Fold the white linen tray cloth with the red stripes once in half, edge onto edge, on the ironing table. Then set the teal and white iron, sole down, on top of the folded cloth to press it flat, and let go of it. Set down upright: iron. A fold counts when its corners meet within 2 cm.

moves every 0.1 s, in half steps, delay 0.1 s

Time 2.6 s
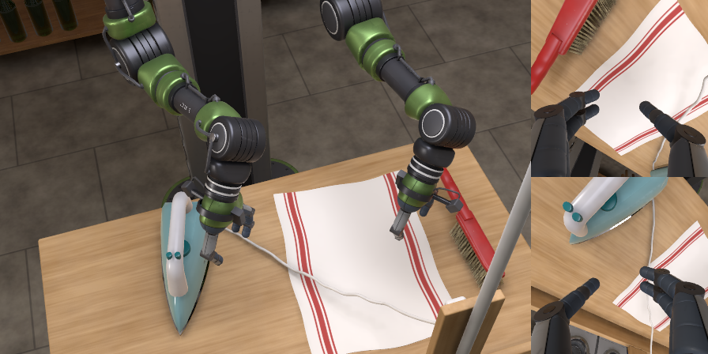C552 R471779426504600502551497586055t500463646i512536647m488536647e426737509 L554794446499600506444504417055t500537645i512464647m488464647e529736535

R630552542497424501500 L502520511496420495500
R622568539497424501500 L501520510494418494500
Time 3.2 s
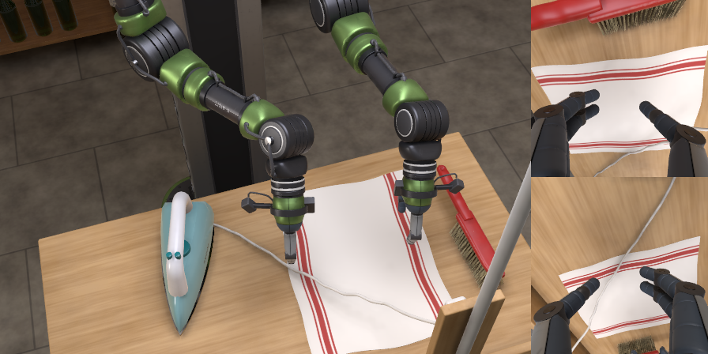C552 R498793435501600501496499600055t500463646i512536647m488536647e433736511 L555799448499600502502502400055t500537645i512464647m488464647e523739544

R528538511497476501500 L498506503496472499500
R514520507 L498502503497486498500
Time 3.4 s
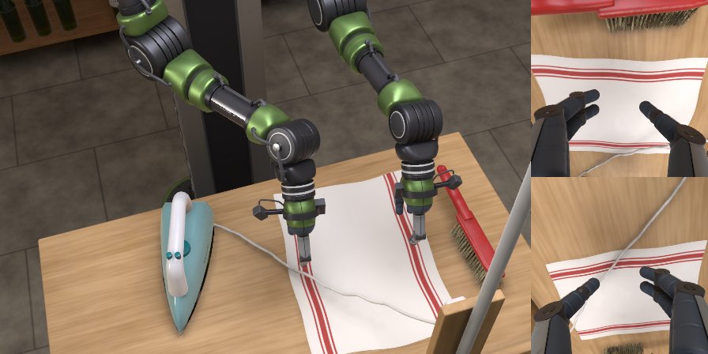C552 R501798436500600500485500599055t500463646i512536647m488536647e434736511 L555800448499600501513501401055t500537645i512464647m488464647e522740546

hold
hold
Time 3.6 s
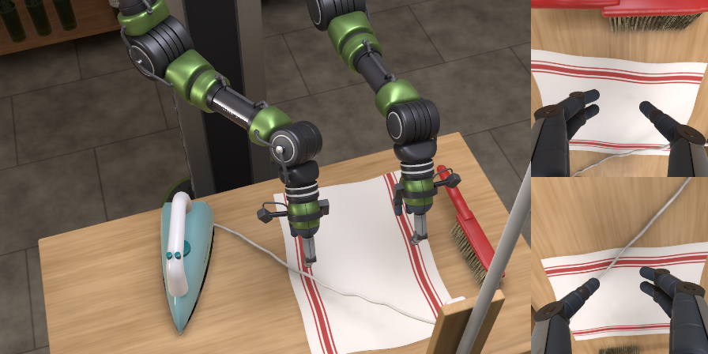C552 R503800437500600500482500598055t500463646i512536647m488536647e435735511 L555800448500600500517500401055t500537645i512464647m488464647e522740547

hold
hold
hold
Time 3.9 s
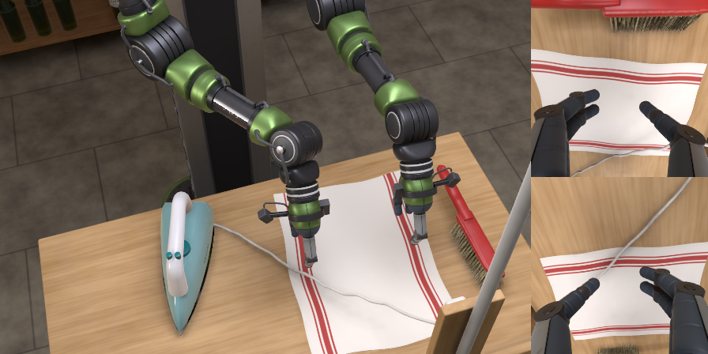C552 R503800437500600500482500598055t500463646i512536647m488536647e435735511 L555800448500600500517500402055t500537645i512464647m488464647e522740547

hold
R496498502 L498498503
hold
hold
R497498501
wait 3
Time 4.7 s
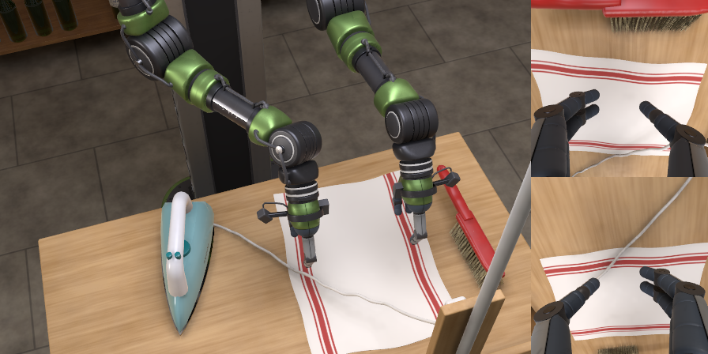C552 R503800437500600500482500598055t500463646i512536647m488536647e435735511 L555800448500600500517500401055t500537645i512464647m488464647e522740547

R506510509 L501506503
R513524516 L506514506500498500500
R522548524 L513534509
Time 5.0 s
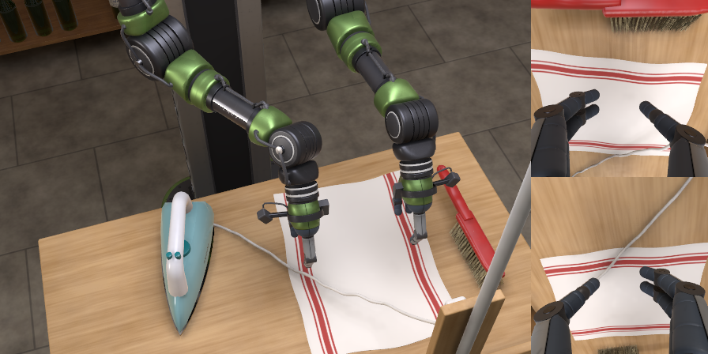C552 R503800437500600500482500598055t500463646i512536647m488536647e435735511 L555800448500600500517500401055t500537645i512464647m488464647e522740547

R527564527500498500500 L521550511
R527576527 L523566513500498500500
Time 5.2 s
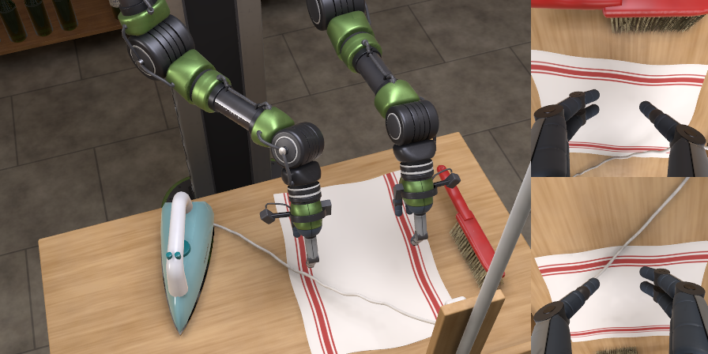C552 R504803438500600500482500598055t500463646i512536647m488536647e436735511 L556802449500600500518500402055t500537645i512464647m488464647e522740547

R522578524 L521572511
R515570514 L515574510500498500500
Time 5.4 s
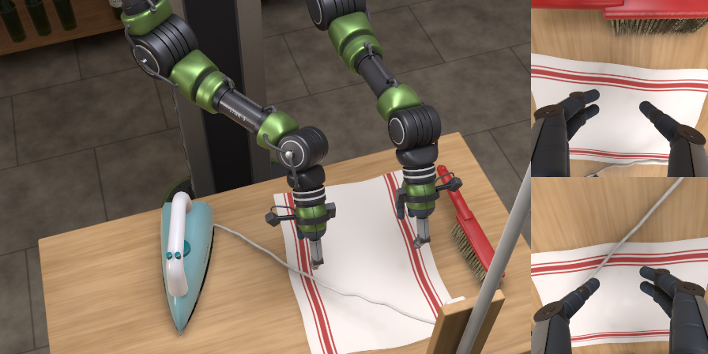C552 R507810441500600500481500598055t500463646i512536647m488536647e439734511 L558808450500600500518500402055t500537645i512464647m488464647e523740546

R503560507 L512568508
R495546497 L507560504500498500500
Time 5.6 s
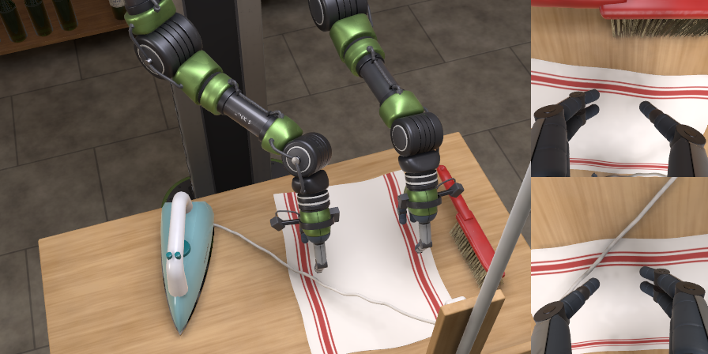C552 R508814441500600500481500598055t500463646i512536647m488536647e440734510 L559812450500600500519500402055t500537645i512464647m488464647e523740546

R488534490 L504550505
R485526486 L501536503
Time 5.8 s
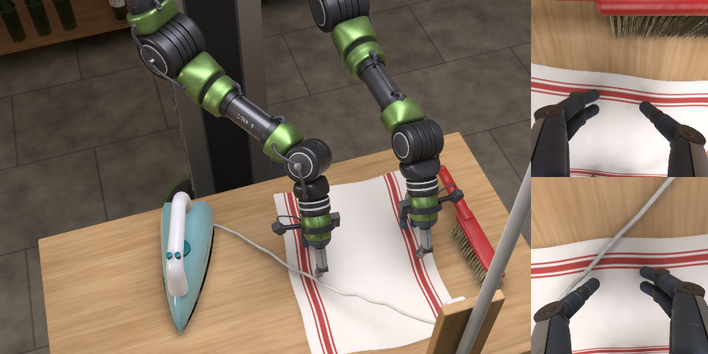C552 R508819441500600500481500598055t500463646i512536647m488536647e441733509 L560817451500600500519500402055t500537645i512464647m488464647e524739545

R484520487 L501524503
L499512502
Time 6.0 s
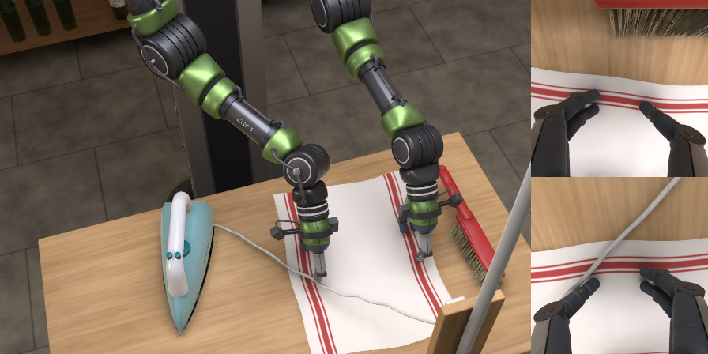C552 R507821440500600500481500598055t500463646i512536647m488536647e441732508 L560821451500600500519500402055t500537645i512464647m488464647e524739544

hold
hold
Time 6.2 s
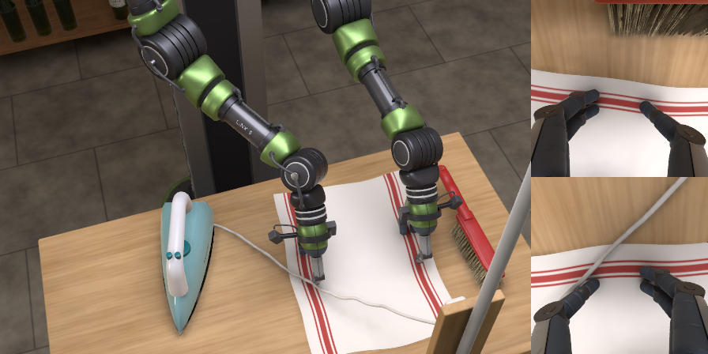C552 R507822439500600500481500598055t500463646i512536647m488536647e442732507 L561822451500600500519500402055t500537645i512464647m488464647e524739543

hold
hold
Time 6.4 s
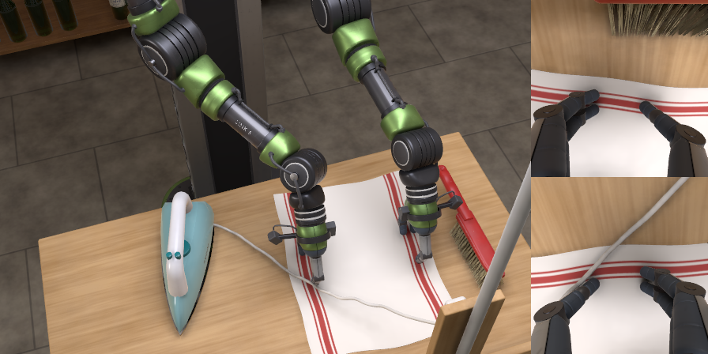C552 R506822439500600500481500598056t500463646i512536647m488536647e442732507 L561822451500600500520500402055t500537645i512464647m488464647e524739543

R497504501 L499504502
hold
R497506501i500499500
Rt500504500i500496500m500496500 Lt500496500i500504500m500504500
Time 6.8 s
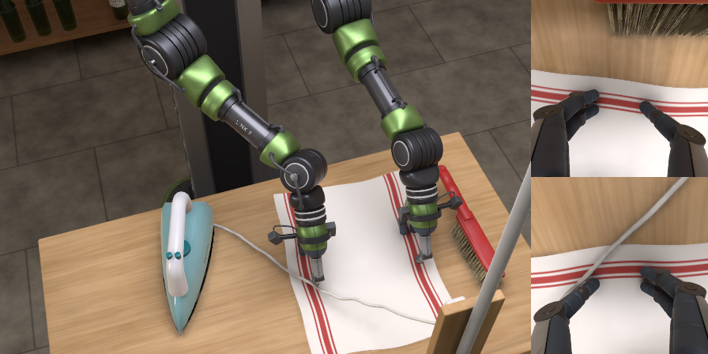C552 R507822439500600500481500598056t500463646i512537647m488537647e442732507 L561822451500600501520501402055t500537645i512464646m488464647e525739543

Rt500505500i500495500m500495500 Lt500495500i500505500m500505500
Rt500505500
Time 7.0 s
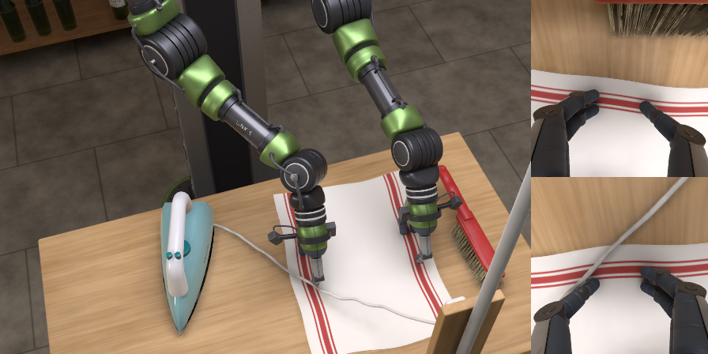C552 R507822439500600500481500598055t500464646i512537646m488536647e442731507 L561822451500600501520501402055t500536645i512464646m488464647e525739543

Rt500505500i500495500m500495500 Lt500495500i500505500m500505500
Rt500505500i500495500m500495500 L497506501t500495500i500505500m500505500
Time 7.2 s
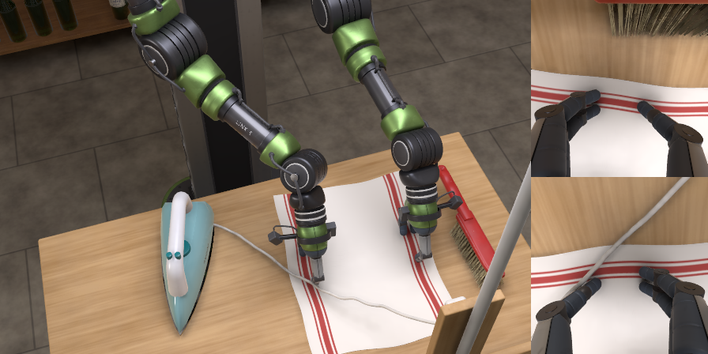C552 R507822439500600500481500598050t500467646i512534646m488534647e442731507 L561822451500600501520501402049t500533645i512466646m488466647e525739543

Rt500505500i500495500m500495500 L497504501t500495500m500505500
Rt500506500i500495500m500495500 Lt500495500i500505500m500505500
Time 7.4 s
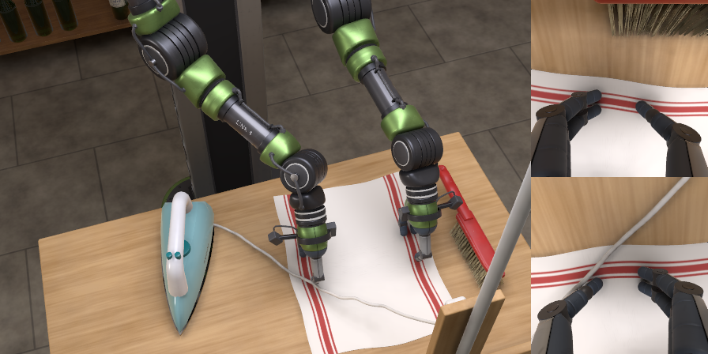C552 R507822439500600500481500598047t500469646i512533646m488533647e442731507 L561822451500600501520501402046t500530645i512468646m488468647e525739543

Rt500506500i500495500m500495500 Lt500495500m500505500
Rt500506500i500495500m500495500 Lt500495500i500504500m500505500
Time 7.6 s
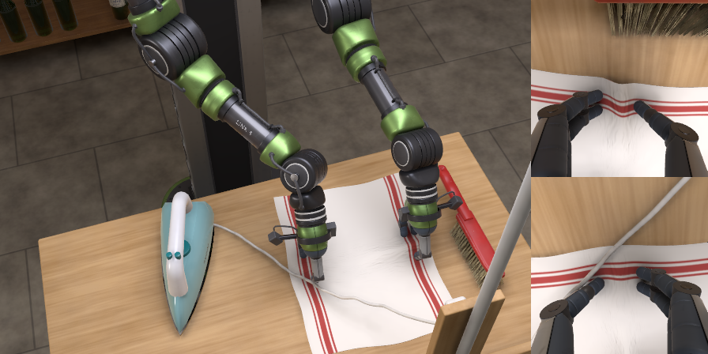C552 R507822439500600500481500598042t500471646i512531646m488530647e442731507 L560822451500600501520501402041t500528645i512469646m488470647e525739543

Rt500506500i500495500m500495500 Lt500495500i500504500m500505500
Rt500506500i500495500m500495500 Lt500495500i500504500m500505500
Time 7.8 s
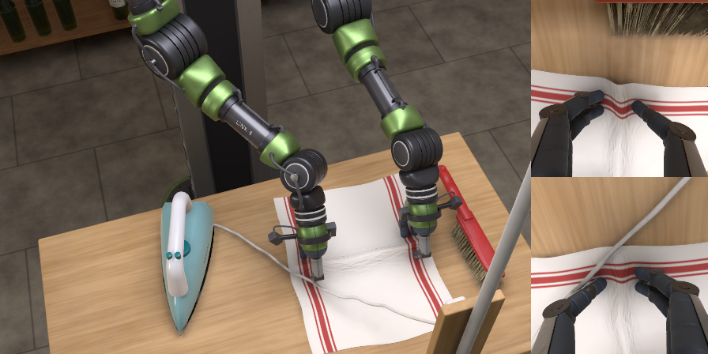C552 R507822439500600500481500598036t500475646i512528646m488528647e442731507 L560822451500600501519501402035t500524645i512471646m488472646e525739543

Rt500506500i500495500m500495500 Lt500495500i500504500m500505500
R495506504t500506500i500495500m500495500 Lt500495500i500504500m500505500
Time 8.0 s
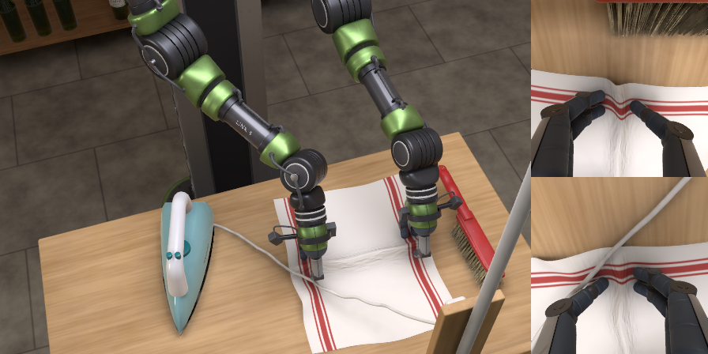C552 R507822439500600500481500598031t500477646i512526646m488526647e442731507 L560822451500600501519501402032t500522645i512473646m488474646e525739543

Rt500506500i500496500m500495500 Lt500495500i500504500m500505500
Rt500505500i500496500m500495500 Lt500495500i500504500
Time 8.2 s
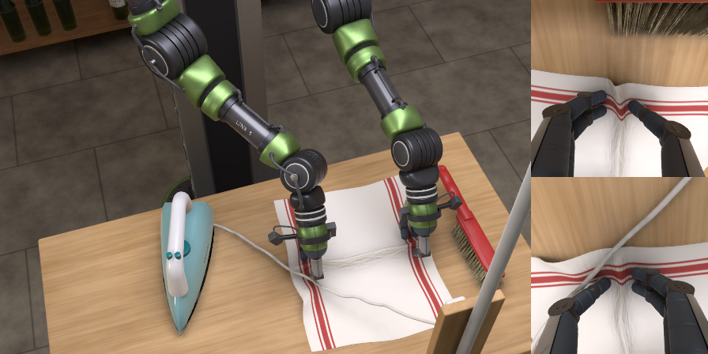C552 R507822439500600500481500598026t500480646i512524646m488523647e442732507 L560822451500600500519501402027t500520646i512475646m488476646e525739543

Rt500505500i500496500m500495500 L498506503t500495500i500504500m500504500
Rt500505500i500496500m500495500 Lt500495500i500504501m500504500
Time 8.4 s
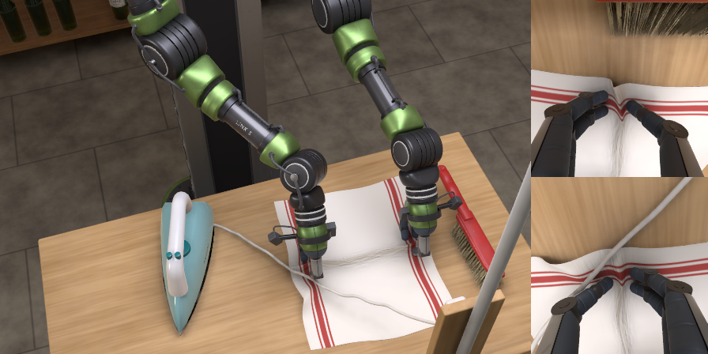C552 R507822439500600500481500598021t500483646i512522646m488521647e442732507 L560822451500600500519500402023t500517646i512477646m488478646e525739543

Rt500505500i500496500m500495500 L498504503t500495500m500504501
Rt500505500i500496500m500495500 Lt500495500i500504501m500504501
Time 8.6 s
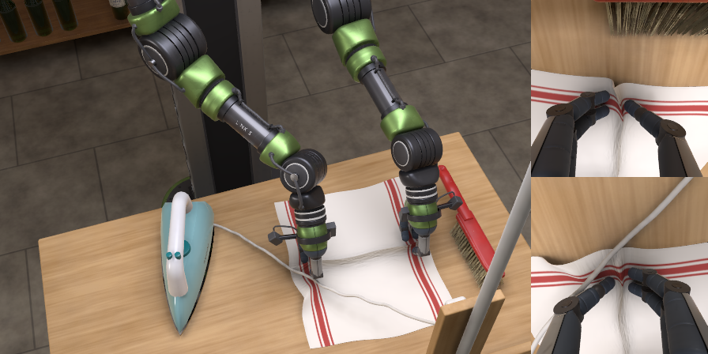C552 R507822439500600500481501598016t500486646i512520646m488518647e442732507 L560822450500600500519500402018t500514646i512479646m488480646e525739543

R495508504t500505500i500496500m500495500 Lt500495500i500504500m500505500
Rt500505500i500496500m500495500 L499506502t500495500i500505500m500505500
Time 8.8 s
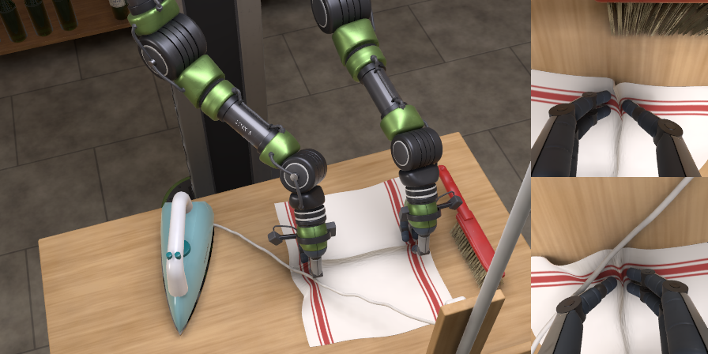C552 R507822439500600500481501598011t500489645i512517646m488516647e442732507 L560822451500600500519500402014t500512646i512480647m488481647e525739543

R496506502t500505500i500496500m500495500 Lt500495500i500505500m500505500
Rt500503500i500496500m500495500 Lt500495500m500505500
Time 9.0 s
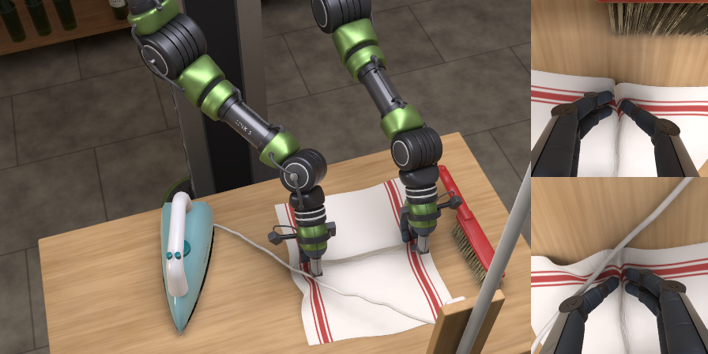C552 R507822439501600500481501598006t500491646i512515646m488514647e442732507 L560822451500600500519500402009t500509646i512483646m488484647e525739543

R495508504t500499500i500496501m500494500 Lt500495500i500504500m500505500
R495508504i500495500m500493499 L498504503t500495500i500505500m500505500
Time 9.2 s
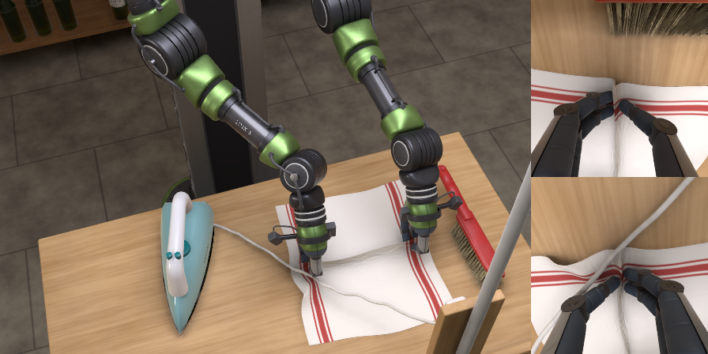C552 R507822439501600500481501598004t500492646i512514646m488513647e442732507 L560822450500600500519500402004t500506646i512485646m488486647e525739543

Ri500495500m500498499 Lm500506500
R496506502i500494499 Lt500498499i500506500m500506500
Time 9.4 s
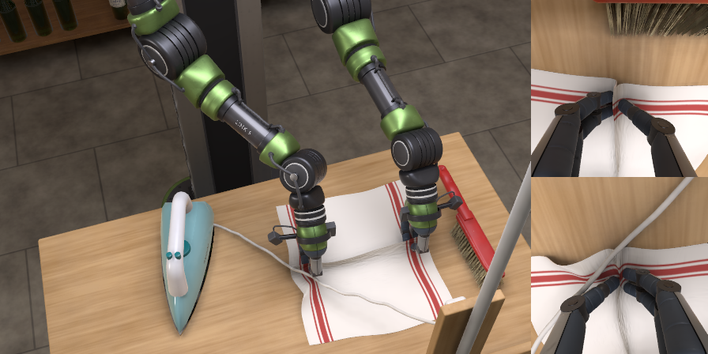C552 R507822439501600500481500598003t500491646i512512647m488511647e442732507 L560822450500600500520500402002t500506647i512485647m488487647e525739543

Rt500501500i500494500 Li500506499m500507499
Li500507499m500503499
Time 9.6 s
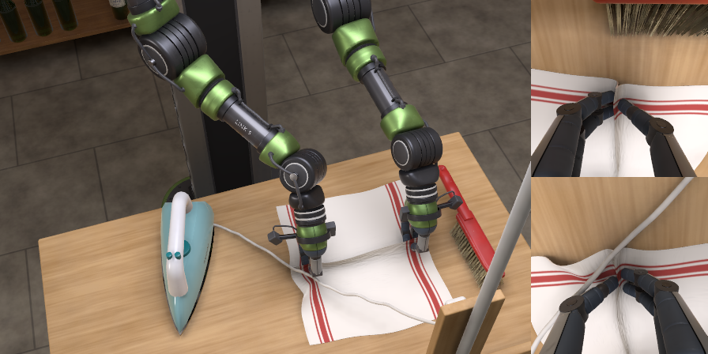C552 R507822439501600500481500598002t500491646i512509647m488511647e442732507 L560822450500600500519500402001t500506647i512486647m488488648e525739543

Ri500495500 Lt500485493i500509496m500510495
Rt500507497i500495498m500495498 Lt500475486i500517492m500518491
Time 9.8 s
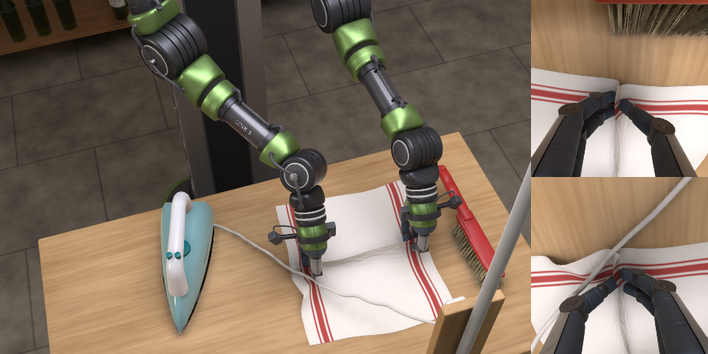C552 R507822439500600500481500598001t500491646i512507647m488511647e442732507 L560822451500600500519500402001t500507647i512488647m488489648e525739543

Rt500518490i500486493m500486494 Lt500467478i500524487m500525487
Rt500527483i500479488m500479490
